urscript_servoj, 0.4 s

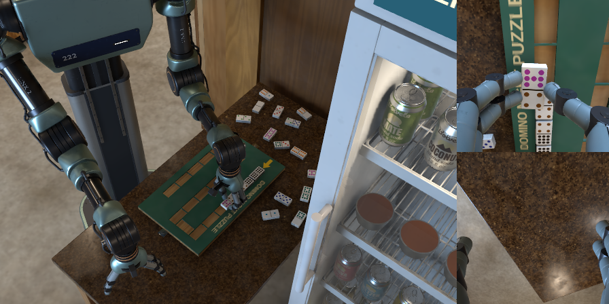R joints 33 -14 57 -12 -91 -82, 579 -108 111, 0 0 -100, 0 100 0, 126, tips 0 -75 146, 12 74 147, -12 74 147. L joints 1 0 95 0 -96 21, 428 235 61, 1 0 -100, -94 -35 -1, 21, tips 0 20 145, 12 -18 147, -12 -18 146. Torso joints 823. Base. Camera 1235 -139 1398, -57 26 -78, 42 91 0
servoj([0.5811, -0.2527, 0.9934, -0.2105, -1.5893, -1.4335]) # right
rq_move(0) # right
set_thumb([0.000, -0.075, 0.146]) # right
set_index([0.012, 0.074, 0.147]) # right
set_middle([-0.012, 0.074, 0.147]) # right
servoj([0.0236, -0.0077, 1.6521, -0.0069, -1.6676, 0.3598]) # left
rq_move(212) # left
set_thumb([0.000, 0.020, 0.145]) # left
set_index([0.012, -0.018, 0.147]) # left
set_middle([-0.012, -0.018, 0.146]) # left
set_torso([0.823])
set_base([0.000, 0.000, 0.0000])

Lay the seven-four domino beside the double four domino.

servoj([0.5815, -0.2525, 0.9928, -0.2104, -1.5885, -1.4334]) # right
servoj([-0.0178, -0.0287, 1.7145, -0.0258, -1.6924, 0.4312]) # left
rq_move(242) # left
set_thumb([0.000, 0.011, 0.142]) # left
set_index([0.012, -0.011, 0.144]) # left
set_middle([-0.012, -0.011, 0.144]) # left
set_base([0.000, 0.000, -0.0002])
